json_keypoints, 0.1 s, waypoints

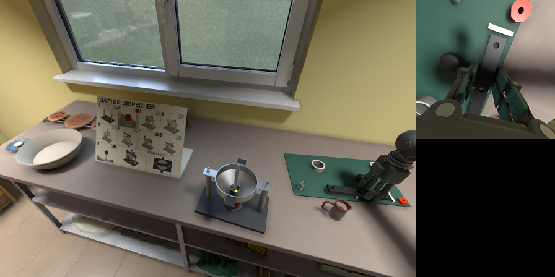R 766 -393 43, -3 8 -100, -97 -22 1, 42. Base. Camera 131 26 664, 73 26 -63, 34 -94 0
{"arm": {"points": [769.4, -402.6, 162.3, 796.3, -385.6, 42.5, 735.8, -399.4, 43.0]}, "base": [0.0, 0.0, 0.000]}

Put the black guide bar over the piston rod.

{"arm": {"points": [768.8, -401.4, 154.7, 795.9, -384.3, 35.0, 735.4, -398.1, 35.4]}}
